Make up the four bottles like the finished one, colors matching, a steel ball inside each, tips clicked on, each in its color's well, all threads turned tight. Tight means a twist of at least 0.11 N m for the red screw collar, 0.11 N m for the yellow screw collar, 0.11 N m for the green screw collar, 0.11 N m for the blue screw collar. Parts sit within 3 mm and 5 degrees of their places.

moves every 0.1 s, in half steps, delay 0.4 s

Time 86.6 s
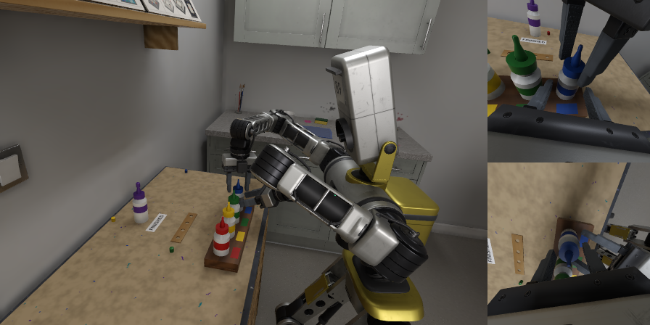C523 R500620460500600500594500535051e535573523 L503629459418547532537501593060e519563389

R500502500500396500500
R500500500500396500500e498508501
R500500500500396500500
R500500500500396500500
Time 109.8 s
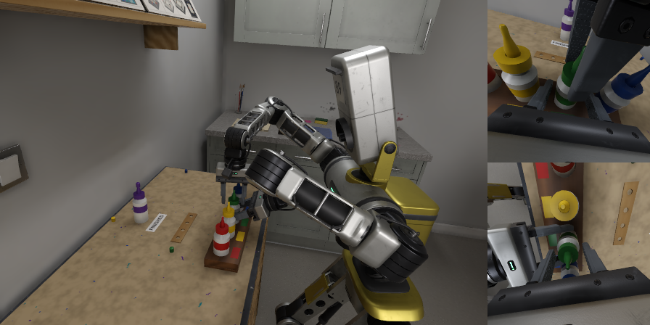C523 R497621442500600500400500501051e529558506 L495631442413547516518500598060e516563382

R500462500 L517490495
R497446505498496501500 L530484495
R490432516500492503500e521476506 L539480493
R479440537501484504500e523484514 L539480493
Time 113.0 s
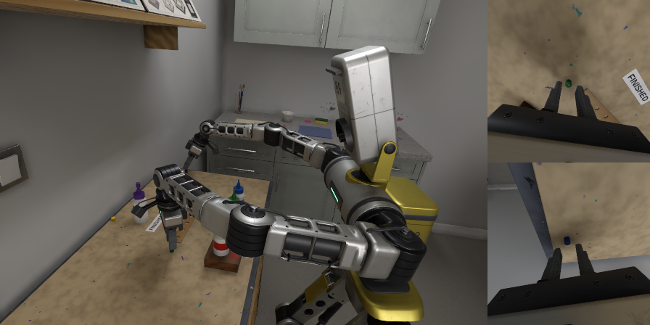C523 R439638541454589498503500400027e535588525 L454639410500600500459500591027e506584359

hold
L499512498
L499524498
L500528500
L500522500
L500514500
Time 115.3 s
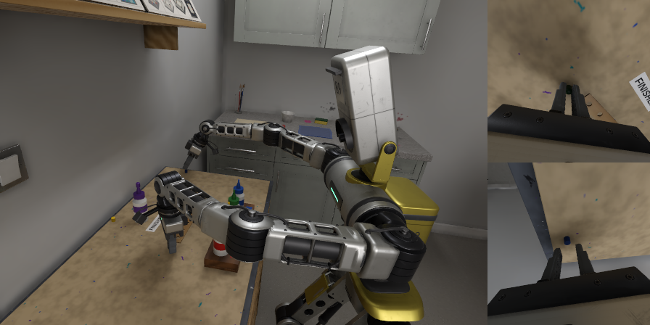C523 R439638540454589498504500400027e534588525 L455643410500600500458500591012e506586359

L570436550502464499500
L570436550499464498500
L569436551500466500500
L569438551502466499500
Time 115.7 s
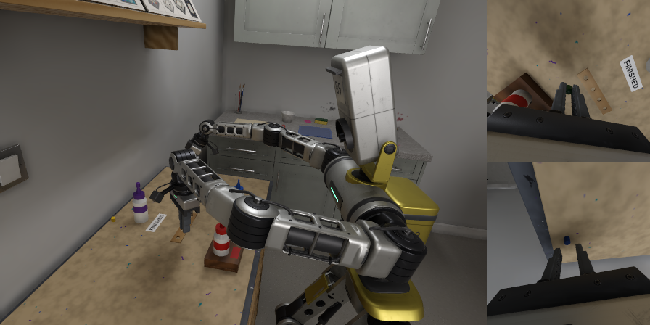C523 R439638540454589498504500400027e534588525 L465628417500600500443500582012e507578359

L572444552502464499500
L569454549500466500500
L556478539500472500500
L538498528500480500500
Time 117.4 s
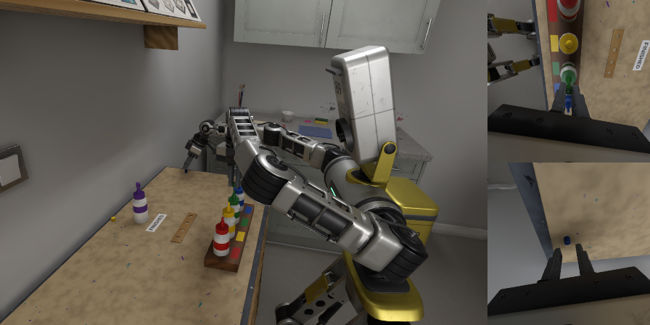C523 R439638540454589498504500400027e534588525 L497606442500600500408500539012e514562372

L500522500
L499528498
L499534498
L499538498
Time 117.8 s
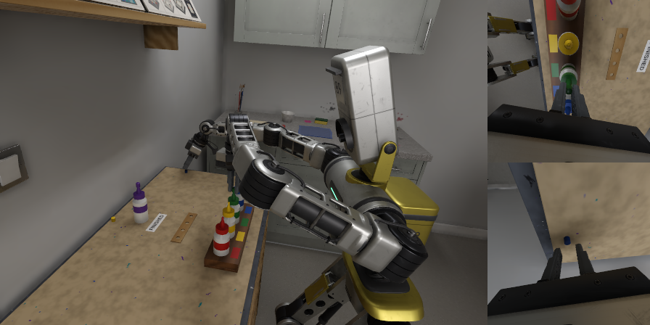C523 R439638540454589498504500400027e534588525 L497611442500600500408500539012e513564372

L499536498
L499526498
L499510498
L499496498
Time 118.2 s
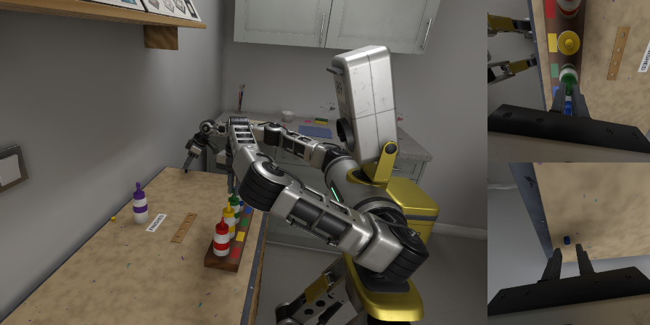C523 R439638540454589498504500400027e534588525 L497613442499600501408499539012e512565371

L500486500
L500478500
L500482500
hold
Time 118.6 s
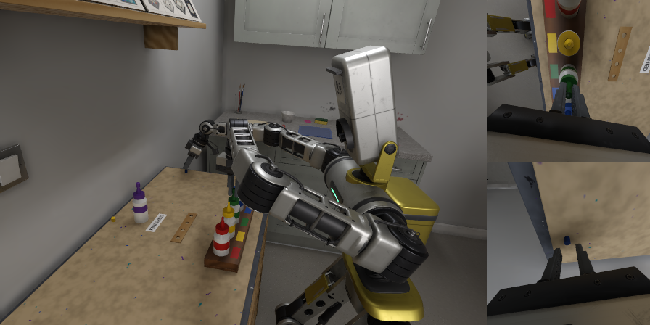C523 R439638540454589498504500400027e534588525 L497614442500600500408500539012e512566371

L500498500
hold
hold
hold
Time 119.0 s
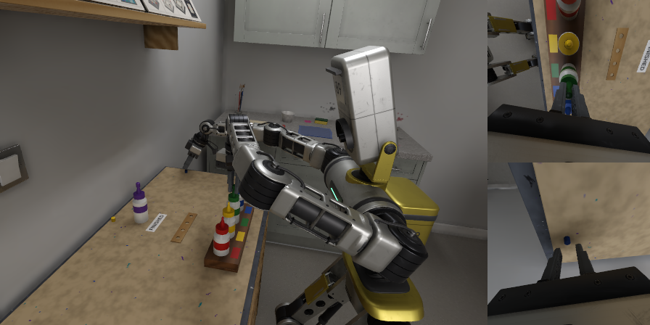C523 R439638540454589498504500400027e534588525 L497611442500600500408500539012e512565372

R498514501 L498508501
R498526501 L500516500
R499526498 L500518500
R499520498 L500514500
R500512500 L500508500
R500506500500500500473 L500504500500500500515
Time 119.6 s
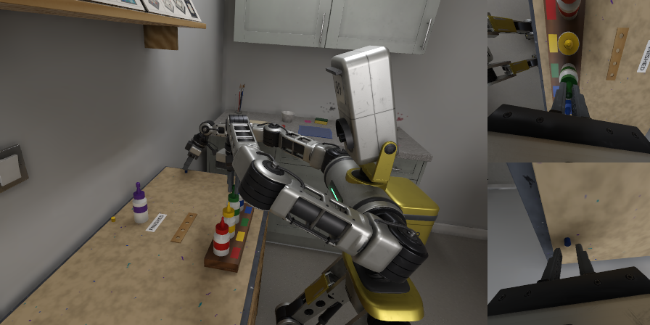C523 R439640541454589498504500400027e534589525 L497612442500600500408500539012e512565372

hold
L500504500
hold
hold
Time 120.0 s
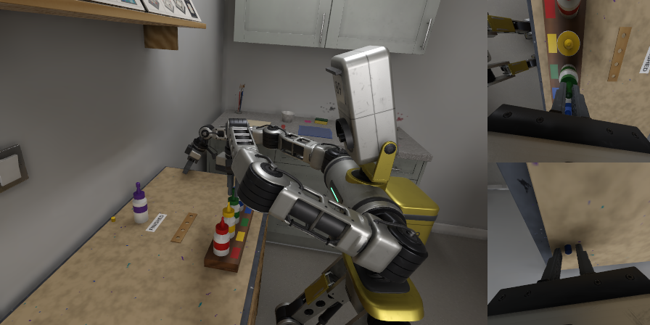C523 R438644540454589498504500400025e534591524 L497614442500600500408500539012e512566371

hold
L500498500500494500500
L500486500500466500500
R502498499 L500474500500436500500
R508478491502496499500 L500464500500414500500e515466502
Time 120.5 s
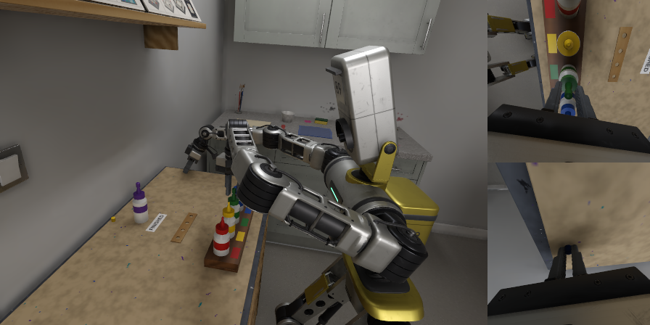C523 R438644540454589498504500400012e534591524 L497614442500600500408500539027e512566371

R517458480503488497500 L500462497500402500500e517462501
R534448454503476495500 L499462490500398500500e517464495
R550450432503466492500e541466528 L497466484500398500500
R559454419504458489500 L495476473500396500500
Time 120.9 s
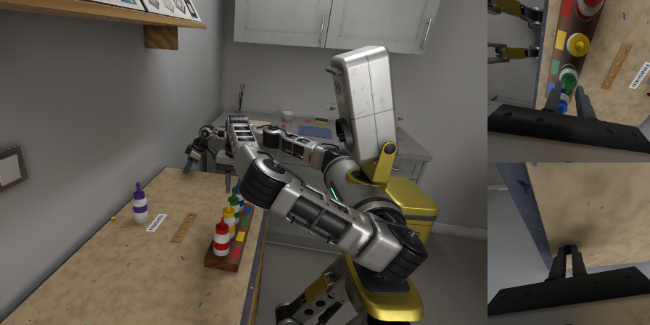C523 R439643540454589498504500400012e534591525 L497611442500600500400500506027e513564372

R562458413504456489500 L492488464500396500500
R564462412502454490500 L493498461500398500500
R564462412501452492500 L493504461500398500525
R564462412499452493500 L493508461500396500500
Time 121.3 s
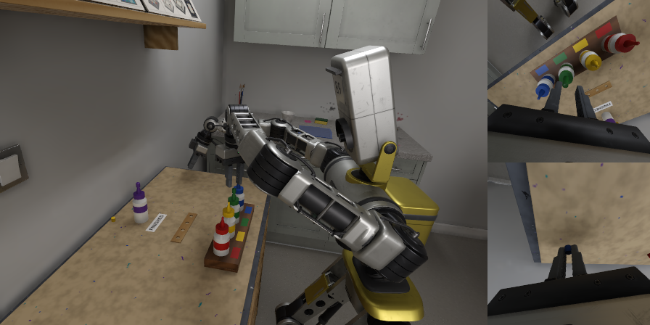C523 R447632529459591492525503403012e541584530 L497603439500600500425500434027e516556371

R564460412498454494500 L494512463500396500500
R564462412496454495500 L494522468500398500500
R565460411496452498500 L495530476500398500500
R565460411496452498500e507484499 L497536484499396498500e514482495
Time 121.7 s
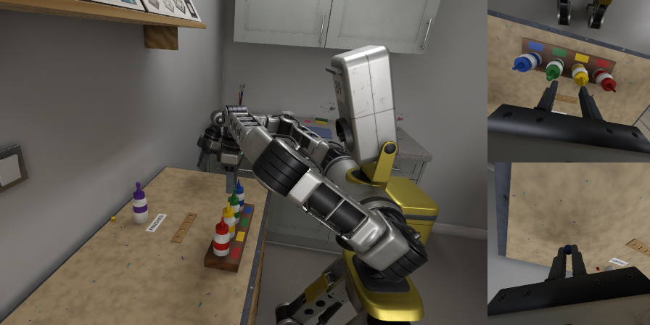C523 R462623510469593482557502418012e548581534 L495602430500600500494500400052e518551363

R564460412493454498500 L499538493500396500500
R564460412492454499500 L500538497500398500500
R564460412490454501500 L500538500500402500500
R561464412490454504500 L500532500500420500500
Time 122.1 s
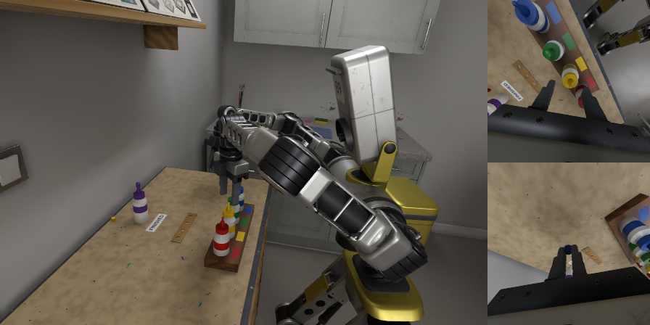C523 R476615491480594471582500442012e551580535 L494608424500600500566500425052e521548357

R561470418488456505500 L500524500500440500500
R547486435490466504500 L500514500500464500500
R530502458494478502500 L500504500500484500500
R517506477496488501500 L500502500
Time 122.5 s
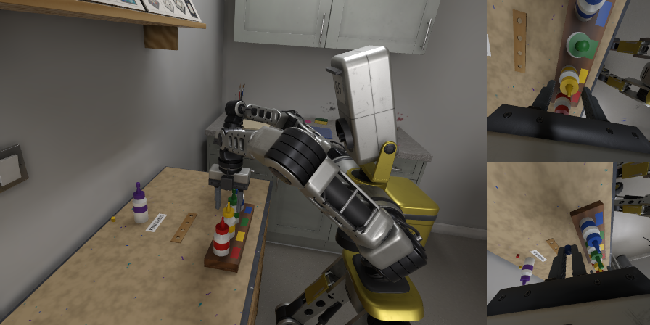C523 R490606472491591461596498473012e551577535 L494616423500600500600500490052e523544359

R506502489
L500500500500500500500
hold
hold
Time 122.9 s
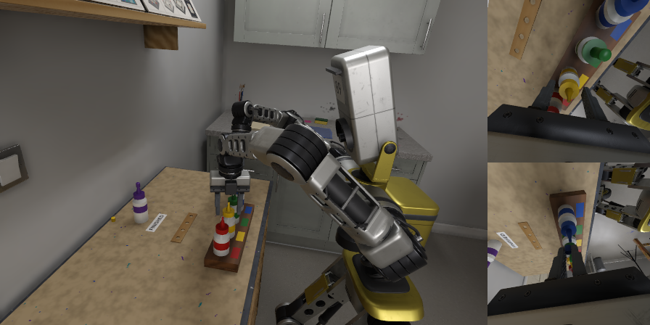C523 R500604460498589455600500496012e550576533 L494619423500600500599500514052e524543361

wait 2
R503508500e504498502
R504516499e505500503
R503520500e505504503
R500522500
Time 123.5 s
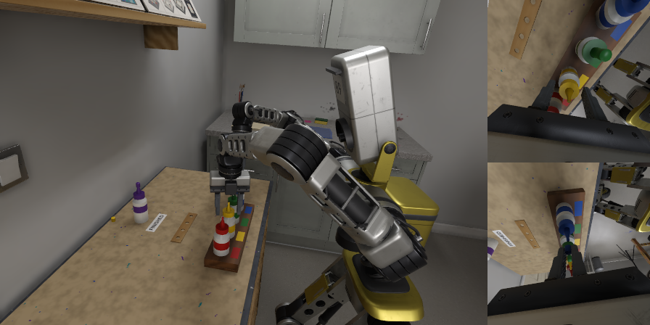C523 R500604459498589454600500497012e549576533 L494619423500600500599500514052e524543361

R500514500
R500506500
R500502500
hold
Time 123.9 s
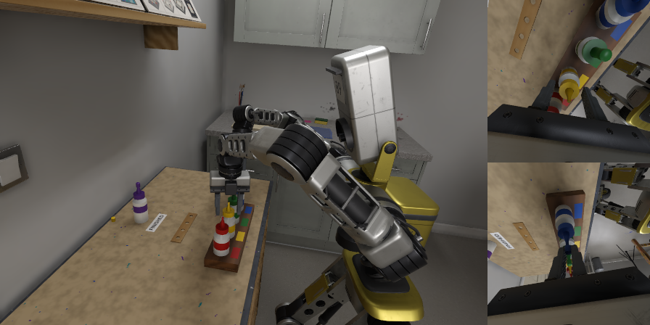C523 R501608459498589454600500497012e550577534 L494619423500600500599500514052e524543361

hold
L500500500500500500479
R500502500
L502502499
hold
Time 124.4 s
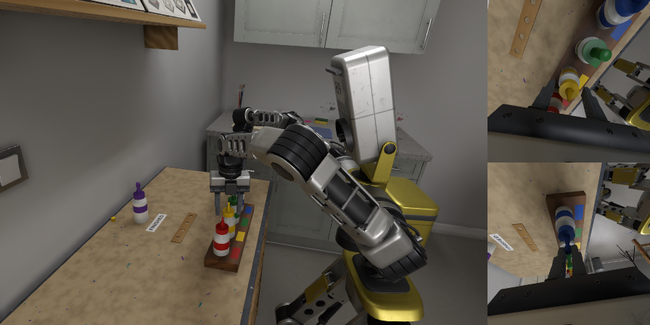C523 R501609459498589454600500497012e551577534 L494619423500600500599500514052e524543361

R500502500
R500508500 L500502500500500500495
R500516500
R500524500
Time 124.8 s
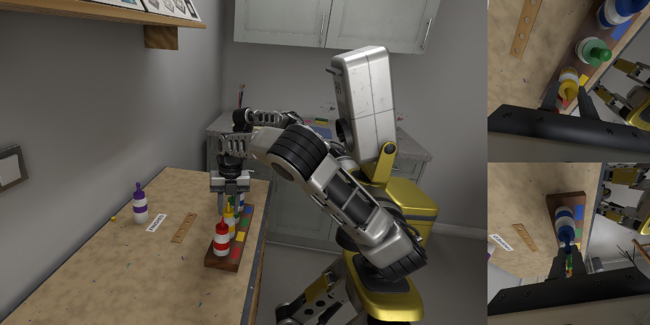C523 R501609459498589454600500497012e550578534 L494619423500600500599500514034e524543361

R500530500 L500502500500502497500
R501538502 L500504500500516497500
R501544502 L500506500499534498500
L501508502499564498500
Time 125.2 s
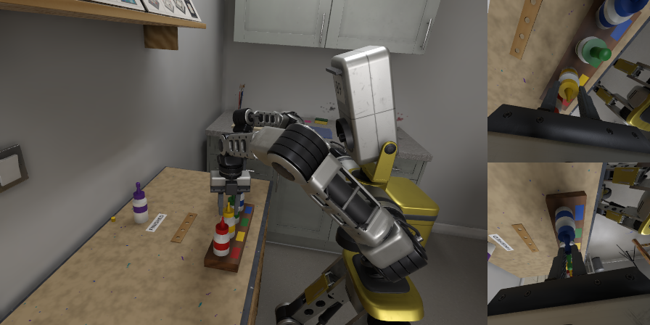C523 R501610459498588453600501497012e551578535 L494619423499600500599501514034e524543361

R501526502 L500508500499592498500
R501510502 L500508500499602498500
R501496502 L500508500499604498500
R500484500 L500508500499606498500
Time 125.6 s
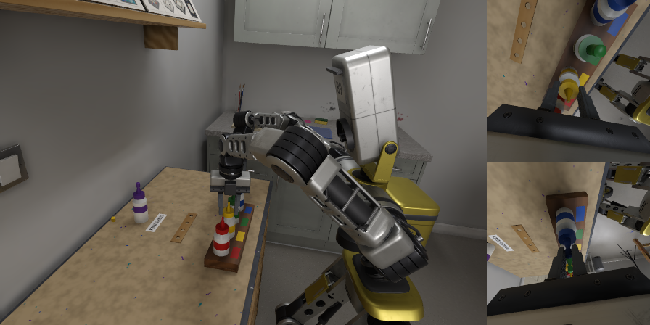C523 R500612459497588452600501497013e551579535 L494619423499600500600501502034e524544360

R499474498 L499508498499606498500
R499480498 L499508498499606498500e483524493
R498490501 L499508498499606498500
L500508500498606501500
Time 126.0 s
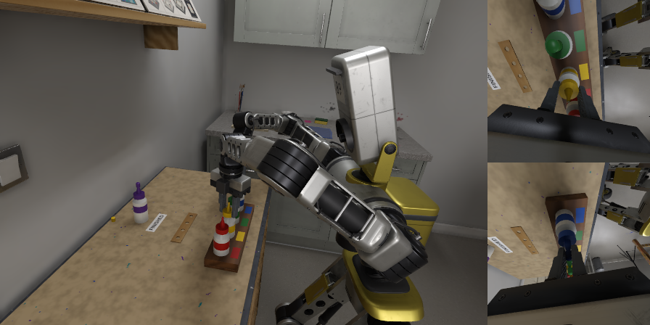C523 R501613459498589454600500497012e551579535 L494619423499600500576501435034e519550357

L499508498498606501500
L499508498500606500500
L499508498500604500500
L500508500498604501500
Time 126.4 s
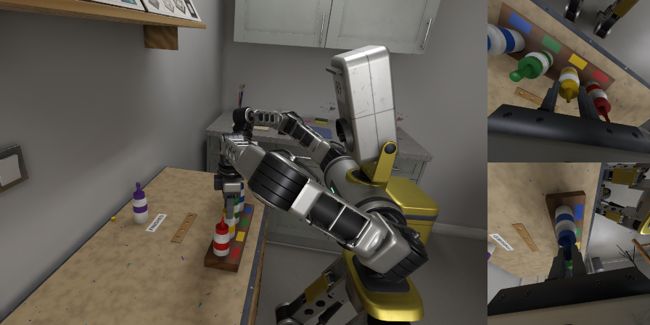C523 R501609459498589454600500497012e550578534 L494619423500600500506500400034e516555355

L498508501498606501500
L497508500500606500500e492518499
L497508500500606500500
L500508500500606500500
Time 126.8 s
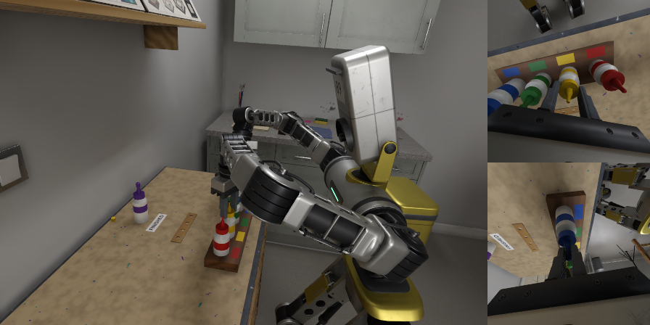C523 R501608459498589454600500497012e550578534 L494619423500600501433500425034e513561353

L498508501500606500500
L498508501501606502500
L498508501501606502500
L500508500500606500500
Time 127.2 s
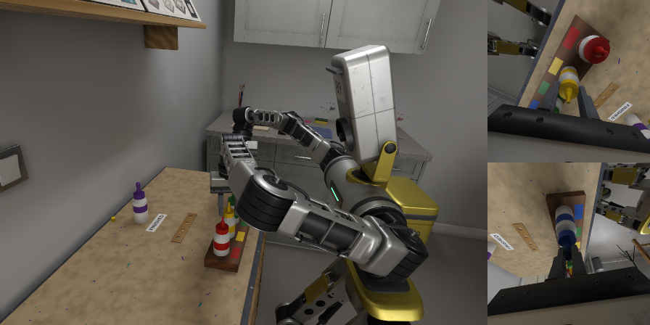C523 R501608459498589454600500497012e550578534 L494619423500600500400500495034e511565353

L498508501500604500500
L500508500500606500500e497512500
L500508500500606500500
L500508500500606500500
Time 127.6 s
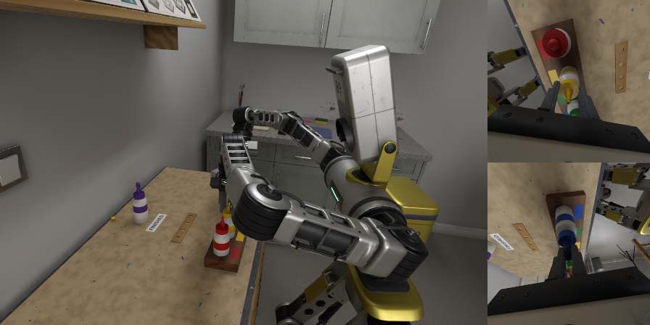C523 R501608459498589454600500497012e550578534 L494619423500600500427500568034e510569353

L500508500500606500500
L500508500500606500500
L498508501500606500500
L498508501500606500500
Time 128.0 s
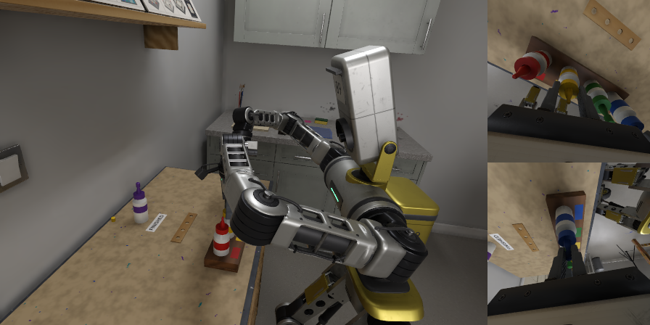C523 R501609459498589454600500497012e550578534 L494619423500600500497500600034e509572353

L500508500502598499500
L500508500500560500500
L500508500500522500500
hold
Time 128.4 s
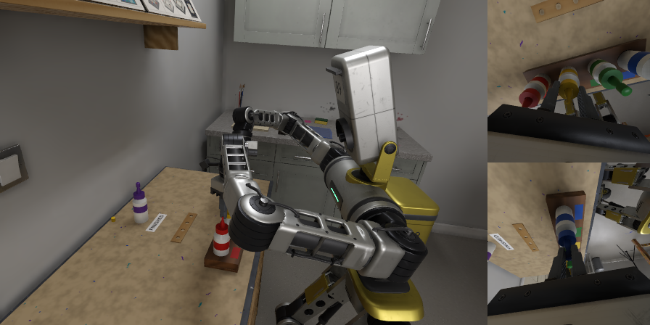C523 R501608459498589454600500497012e550578534 L494620423500600500570500572034e508575353

hold
R500510500 L500508500500500500517
R500518500 L500506500
R500520500 L500502500
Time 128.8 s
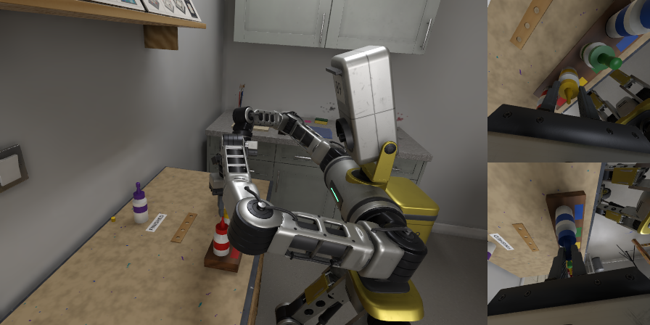C523 R501608459498589454600500497012e550578534 L494620423499600500594500533034e508577353

R500516500 L500492500
R500510500 L500492500
R500506500500500500515
hold
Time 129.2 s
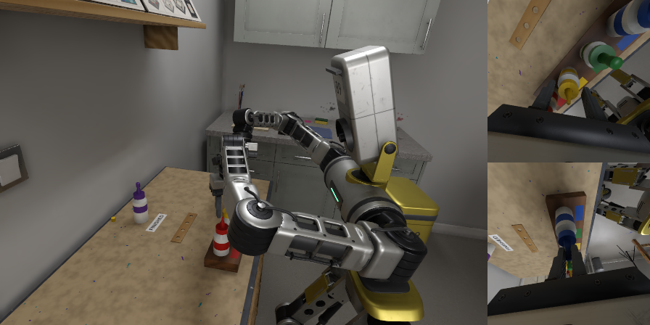C523 R501610459498589454600500497012e551579535 L494620423500600500595500532051e507577353

hold
hold
hold
hold
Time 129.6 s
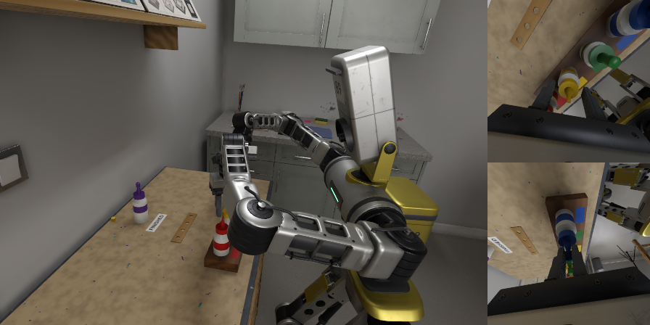C523 R501613459498589454600500497026e551579535 L494619423500600500595500532051e508577353

R500496500 L500498500500494500500
R500478500 L500492500502466499500
R500460500 L500484500502434499500e504480499
R500454500 L499478498500410500500e505474503
R500460500500494503500 L499476498499398498500e507472502
R500476500500466516500 L499476498500396500500
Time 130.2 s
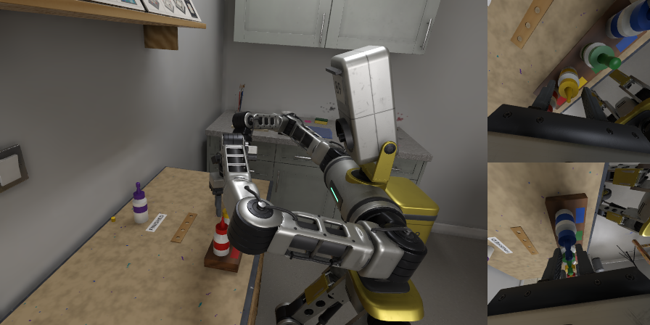C523 R501612459498589454600500497027e551579535 L494619423500600500593500537051e508577353

R500492500502438533500e499498498 L500476497500394500500
R500502500502426538500 L500476497500394500500
R500500500502424541500 L499474496500394500500
R500500500502422541500 L499476493502394499500
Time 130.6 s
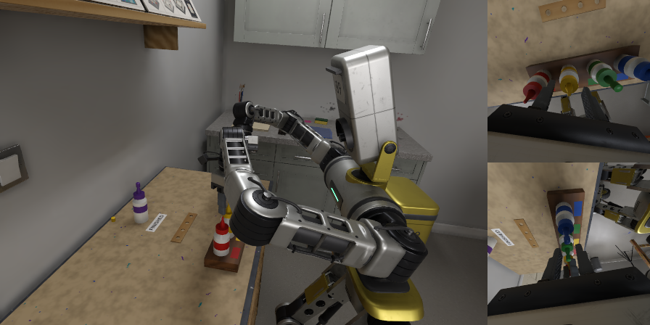C523 R501603459498589454600503502027e550576534 L494614423500600500547500588051e509572353

R500500497502426538500 L498478489500394500500e513470491
R500490484506452532500 L495482486500394500500e515468490
R498480470509480529500 L495484483500394500500e514472485
R498480452515490535500 L497488479500394500500e514476483
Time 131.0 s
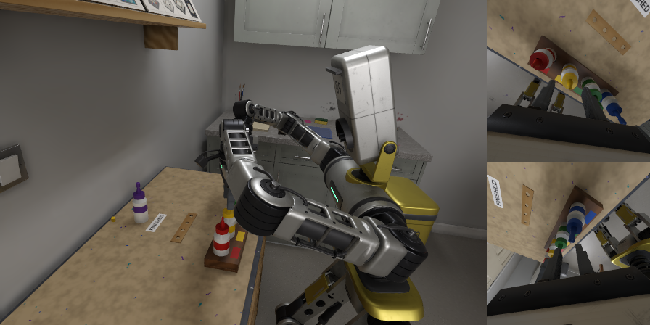C523 R501603459498589454579530554027e549577533 L494609422500600500469500595051e511566353

R498490438517490541500 L496492477500394500500e514478480
R496496432520490544500 L495496476500394500500e514480480
R496500432523490544500 L495498476500394500500e514480480
R498504430524490546500 L495500476500394500500e514482480
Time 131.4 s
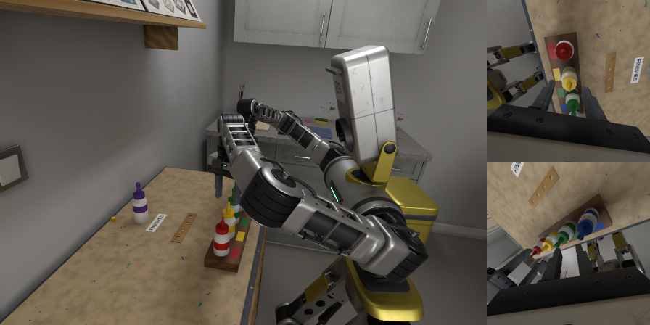C523 R500600454490590457549542576027e547577532 L493605419500600500410500543051e514560351

R499506429524490546500 L497502476500396500500e515480481
R499512432525490544500 L496506477500396500500e517480483
R499516432528490544533 L496510477500394500500e515482484
R498520430530492543500 L496514480500394500500e515482487
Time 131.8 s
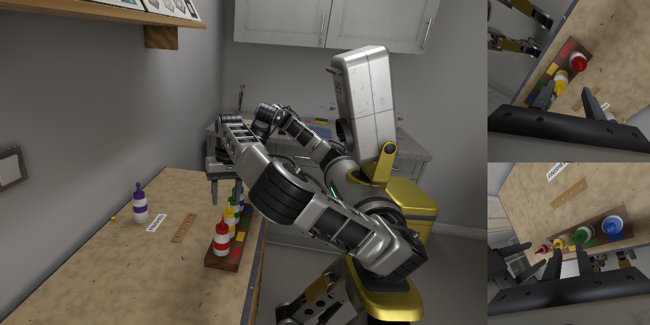C523 R500599439462588470528542586027e540569525 L492604413500600500407500464051e517555347

R499526429530494540500 L495516483500394500500e516482491
R500540433529494539500 L498520489500394500500e514482498
R500558439529494536500 L498522489500394500500e513482499
R501570449524496530500 L498524491500394500500e514482504
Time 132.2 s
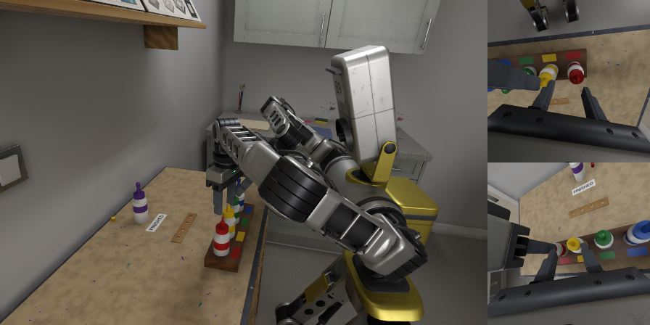C523 R500603424436575484509529595057e530558508 L491606408500600499461499408050e520551343

R501574462518498521500 L499524493500394500500
R502562475512498514500 L499522496500394500500
R500546484508498509500 L499524498500394500500
R486532493 L500526500500396500500
